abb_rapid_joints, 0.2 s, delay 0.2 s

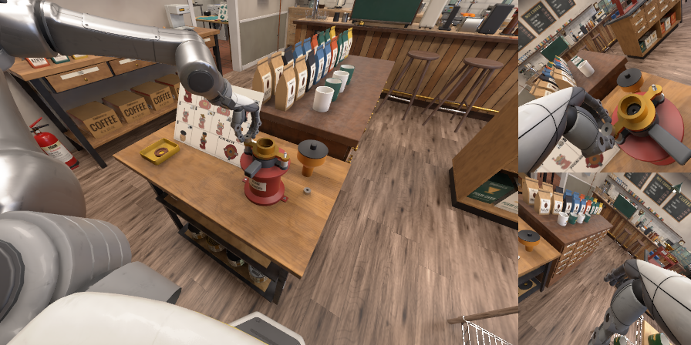R joints 16 107 31 108 -75 94 -150, 406 -388 444, 0 0 -100, 100 0 0, 104, tips 9 -10 133, 25 112 135, 7 113 135, -11 113 131. L joints 110 89 -108 116 -90 43 -148, 550 271 215, 0 0 -100, -94 33 0, 21, tips 16 -32 134, 26 -69 136, 7 -68 135, -11 -46 60. Torso joints 645. Base. Head 25 45. Camera 127 34 546, 64 29 -71, 42 -91 0
T_ROB_R: MoveAbsJ [16.0,106.5,30.6,108.4,-74.9,93.6,-149.9], vmax, fine, tool0;
T_ROB_R: g_MoveTo 103.7;
T_ROB_R: Set_thumb [8.8,-10.0,133.1];
T_ROB_R: Set_index [24.9,112.2,134.9];
T_ROB_R: Set_middle [6.5,112.7,135.3];
T_ROB_R: Set_ring [-11.4,113.1,131.3];
T_ROB_L: MoveAbsJ [110.3,89.2,-108.0,116.1,-90.3,43.5,-148.1], vmax, fine, tool0;
T_ROB_L: g_MoveTo 20.6;
T_ROB_L: Set_thumb [15.5,-31.9,133.9];
T_ROB_L: Set_index [25.6,-69.3,135.7];
T_ROB_L: Set_middle [6.8,-68.0,135.3];
T_ROB_L: Set_ring [-10.8,-46.3,59.9];
Set_torso [645.3];
Set_base [0.0,0.0,0.0];
Set_head [24.8,45.3];

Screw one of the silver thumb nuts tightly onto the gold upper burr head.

T_ROB_R: MoveAbsJ [15.9,106.6,30.5,108.4,-74.9,93.5,-149.9], vmax, fine, tool0;
T_ROB_L: MoveAbsJ [117.5,79.6,-109.3,119.6,-104.4,67.2,-94.9], vmax, fine, tool0;
T_ROB_L: g_MoveTo 29.2;
T_ROB_L: Set_thumb [14.5,-27.6,133.1];
T_ROB_L: Set_index [25.6,-73.6,135.0];
T_ROB_L: Set_middle [6.8,-72.5,134.4];
T_ROB_L: Set_ring [-10.7,-46.4,59.9];
Set_base [0.1,0.1,0.0];
